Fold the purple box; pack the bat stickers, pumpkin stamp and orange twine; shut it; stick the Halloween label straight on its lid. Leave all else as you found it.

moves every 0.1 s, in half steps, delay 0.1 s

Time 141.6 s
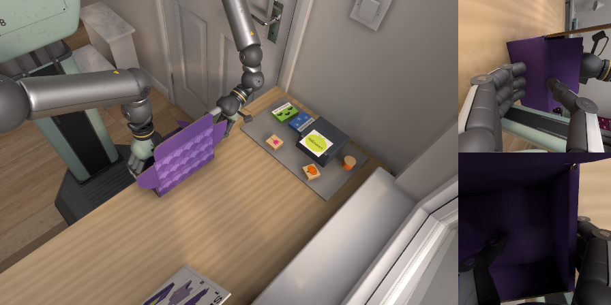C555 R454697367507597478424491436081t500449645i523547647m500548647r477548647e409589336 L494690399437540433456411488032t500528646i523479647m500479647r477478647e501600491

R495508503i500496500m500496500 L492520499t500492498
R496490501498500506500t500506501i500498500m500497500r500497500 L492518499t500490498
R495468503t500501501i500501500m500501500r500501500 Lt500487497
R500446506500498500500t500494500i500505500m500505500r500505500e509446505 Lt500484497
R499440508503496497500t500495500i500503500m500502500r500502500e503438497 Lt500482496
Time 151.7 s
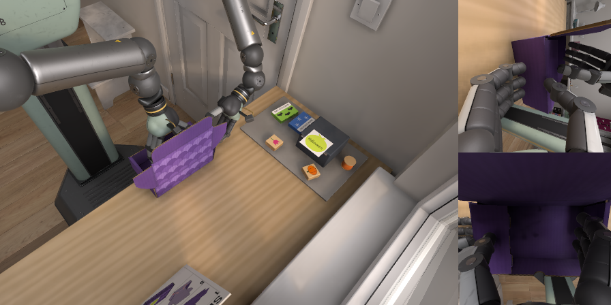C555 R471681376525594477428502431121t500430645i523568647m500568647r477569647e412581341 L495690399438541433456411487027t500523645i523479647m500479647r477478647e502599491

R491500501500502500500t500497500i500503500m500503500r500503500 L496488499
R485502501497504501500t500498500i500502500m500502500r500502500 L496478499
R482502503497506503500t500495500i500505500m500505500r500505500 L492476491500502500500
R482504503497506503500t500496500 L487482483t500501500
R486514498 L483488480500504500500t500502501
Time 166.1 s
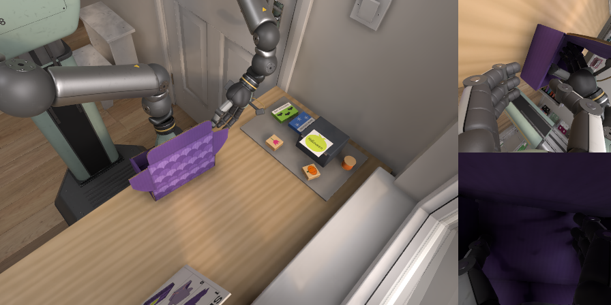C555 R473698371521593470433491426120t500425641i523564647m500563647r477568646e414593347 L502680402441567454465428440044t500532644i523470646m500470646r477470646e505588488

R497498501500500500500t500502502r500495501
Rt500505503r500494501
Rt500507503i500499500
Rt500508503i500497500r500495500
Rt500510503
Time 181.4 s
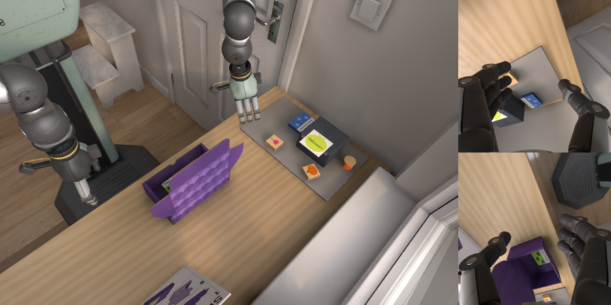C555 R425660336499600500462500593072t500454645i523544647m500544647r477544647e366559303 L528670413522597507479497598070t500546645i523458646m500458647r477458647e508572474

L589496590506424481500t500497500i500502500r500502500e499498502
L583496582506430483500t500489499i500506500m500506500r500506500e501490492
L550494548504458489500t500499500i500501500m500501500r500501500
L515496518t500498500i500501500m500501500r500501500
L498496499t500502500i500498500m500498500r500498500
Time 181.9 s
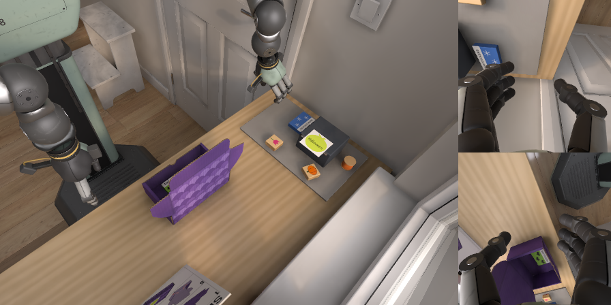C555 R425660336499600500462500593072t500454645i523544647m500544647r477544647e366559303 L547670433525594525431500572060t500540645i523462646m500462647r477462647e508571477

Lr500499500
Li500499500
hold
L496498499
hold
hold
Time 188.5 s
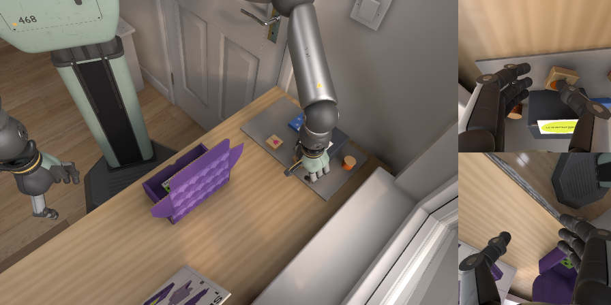C555 R409660328500600500504500600072t500454645i523544647m500544647r477544647e343559322 L574692368523596515448499585034t500542643i523486647m500490646r477486647e542582416

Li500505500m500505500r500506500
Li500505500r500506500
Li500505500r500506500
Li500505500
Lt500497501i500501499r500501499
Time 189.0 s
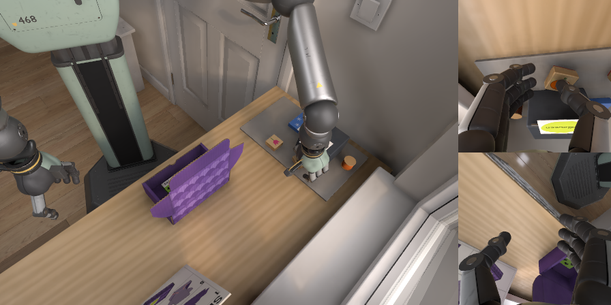C555 R409660328500600500504500600072t500454645i523544647m500544647r477544647e343559322 L574692368523596515448499585029t500542643i523492647m500495646r477494647e542582416

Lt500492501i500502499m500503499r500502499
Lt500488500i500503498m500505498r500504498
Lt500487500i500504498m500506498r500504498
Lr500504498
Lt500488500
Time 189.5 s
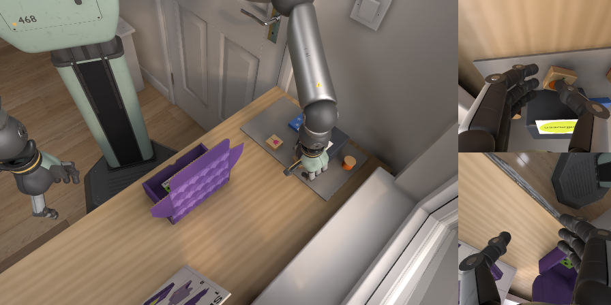C555 R409660328500600500504500600072t500454645i523544647m500544647r477544647e343559322 L573692368523596515448499585021t500539643i523497645m500500645r477498645e542582416

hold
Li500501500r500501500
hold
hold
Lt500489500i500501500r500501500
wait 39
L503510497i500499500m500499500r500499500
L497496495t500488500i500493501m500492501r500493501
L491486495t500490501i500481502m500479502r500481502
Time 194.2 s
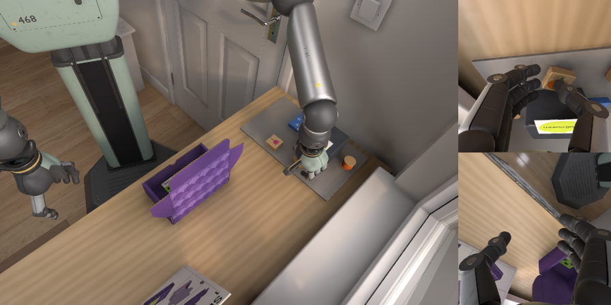C555 R409660328500600500504500600072t500454645i523544647m500544647r477544647e343559322 L573692368523596515448499585018t500537643i523499644m500502644r477501644e543582417

L485476501t500490502i500481502m500479502r500482502
L480476510497504497500t500497502i500482502m500481502r500481502
L478484516499508497500t500497501i500492501m500490501r500490501
L479494520501510498500t500502500i500493500m500492500r500491500
L482498522501510498500t500499500i500498500m500497500r500497500
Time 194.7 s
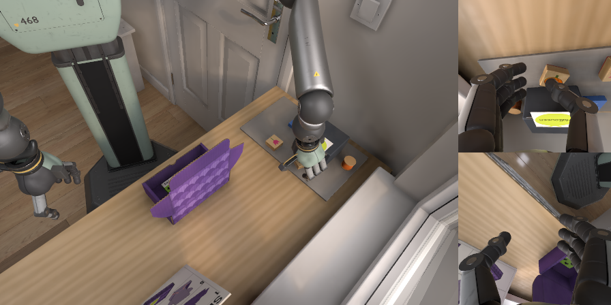C555 R409660328500600500504500600072t500454645i523544647m500544647r477544647e343558322 L570688369526596511451503587029t500526645i523478647m500479647r477479647e544580423

L481498521501510498500t500503500i500496500m500495500r500495500
L481496521501510498500t500501500i500499500m500499500r500498500
L481496521501510498500t500505500i500495500m500495500r500495500
L481496521501510498500t500507500i500493500m500493500r500493500
L487498513t500510500i500490500m500490500r500490500
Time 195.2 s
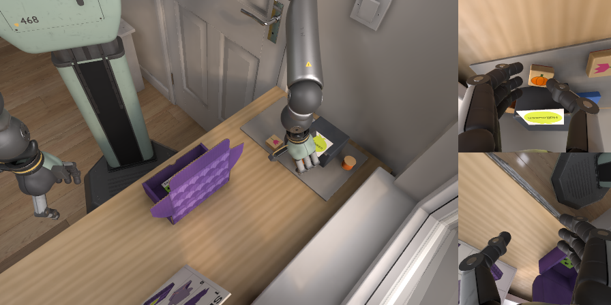C555 R410660328500600500504500600072t500454645i523544647m500544647r477544647e343558322 L565687374529595509459503591036t500527645i523474647m500474647r477474647e546579430

Lt500511500i500489500m500489500r500489500
L497500501r500492500
hold
Lm500498500
hold
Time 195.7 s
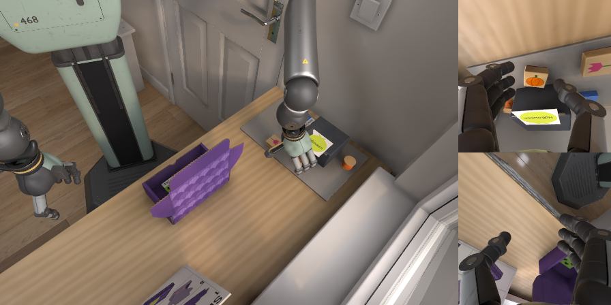C555 R410660328500600500504500600072t500454645i523544647m500544647r477544647e343559322 L564688376529595509462503592060t500539645i523462647m500462647r477462647e546579432

hold
L499498504
hold
hold
hold
L506514506
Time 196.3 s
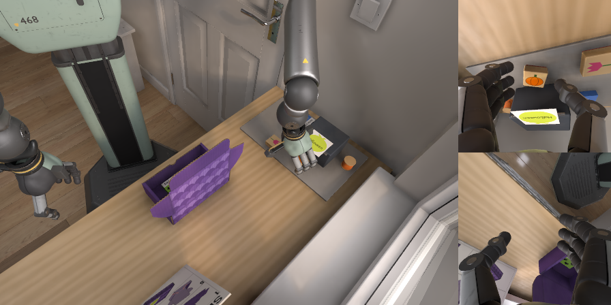C555 R410660328500600500504500600072t500454645i523544647m500544647r477544647e343559322 L564688376529595509462503592061t500540645i523461647m500461647r477461647e546579432

L516530509500502500500
L514532509
L509526505
L503514503
hold
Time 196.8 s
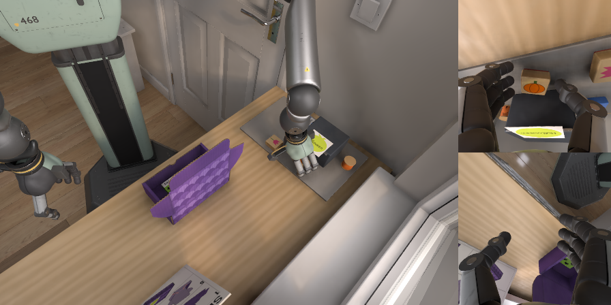C555 R410660328500600500504500600072t500454645i523544647m500544647r477544647e343559322 L568695378529595509462503593061t500540645i523461647m500461647r477461647e546582431

hold
Lt500498500i500502500m500502500r500502500
Lt500495500i500505500m500505500r500505500
hold
Lt500495500i500505500m500505500r500505500
Lt500495500i500505500m500505500r500505500
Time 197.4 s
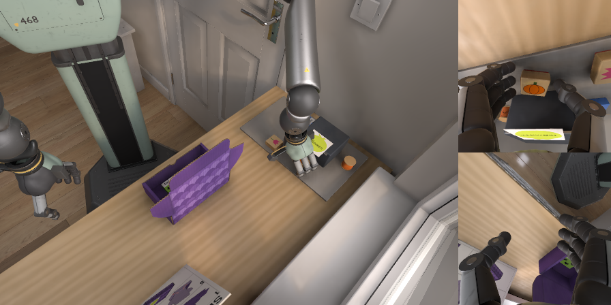C555 R410660328500600500504500600072t500454645i523544647m500544647r477544647e343559322 L568695378529595509463503593055t500537645i523464647m500464647r477464647e546582431

Lt500495500i500505500m500505500r500505500
Lt500495500i500505500m500505500r500505500
Lt500495500i500505500m500505500r500505500
Lt500495500i500505500m500506500r500506500
Lt500499500i500505500m500506500r500506500
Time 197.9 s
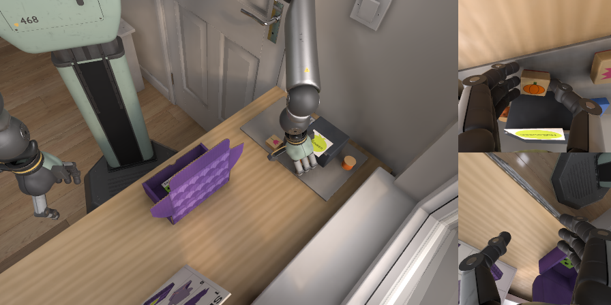C555 R409660328500600500504500600072t500454645i523544647m500544647r477544647e343559322 L568695378529595509462503593043t500531645i523470647m500471647r477471647e546582431

Li500505500m500501500r500500499
Li500505500
Li500505499r500499499
Li500506500m500500499
hold
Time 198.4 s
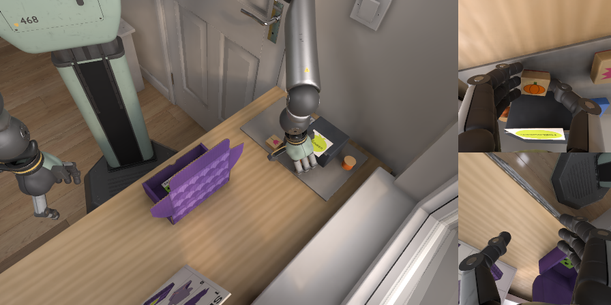C555 R409660328500600500504500600072t500454645i523544647m500544647r477544647e343559322 L568695378529595508462503593042t500531645i523475647m500472647r477472646e546582431

Li500505500
Li500505500
Li500506500
Li500506500
Li500506499
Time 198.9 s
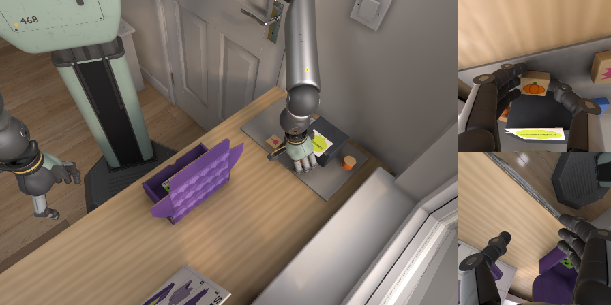C555 R409660328500600500504500600072t500454645i523544647m500544647r477544647e343559322 L568695378529595508462503593043t500531645i523481647m500471647r477471646e546582431

Li500507499
Li500507499
hold
Li500505500
Li500506500
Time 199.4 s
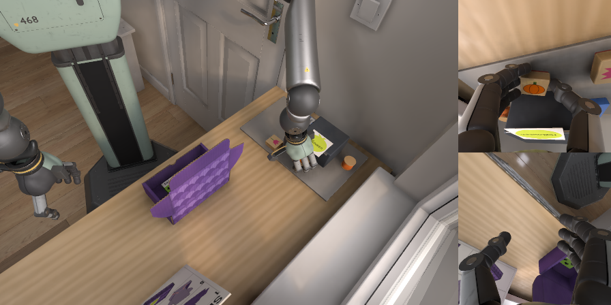C555 R409660328500600500504500600072t500454645i523544647m500544647r477544647e343559322 L568695378529595508462503593043t500531645i523487647m500471647r477471646e546582431

hold
Li500506499
Li500507499
Lt500497499i500503499
Lt500493498i500503498m500503499r500503499
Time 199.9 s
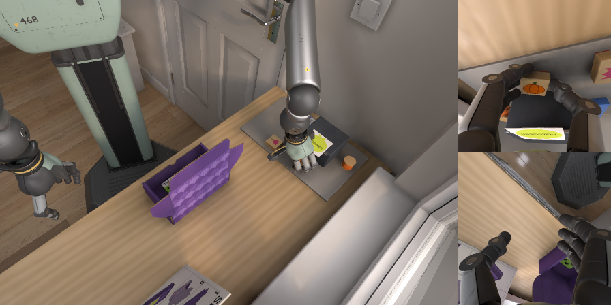C555 R409660328500600500504500600072t500454645i523544647m500544647r477544647e343559322 L568695377529595508462504593043t500531645i523491647m500471647r477471646e546582431

Lt500489497i500504498m500506499r500505499
Lt500489497i500505498m500507499
L497498501501500498500t500492498
Lt500494499m500506499r500504500
Lt500495499
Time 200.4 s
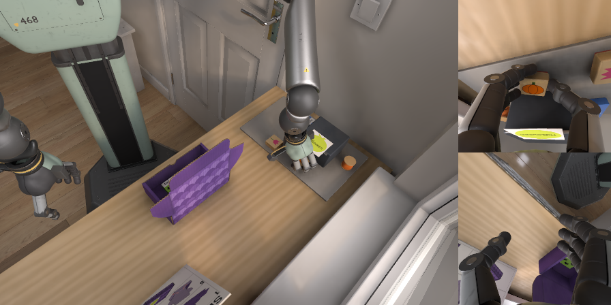C555 R410660328500600500504500600072t500454645i523544647m500544647r477544647e343559322 L568695378530595509462503593040t500528644i523495645m500471647r477472646e546582431

L499498502
hold
L497496501
L494482498
L488466492
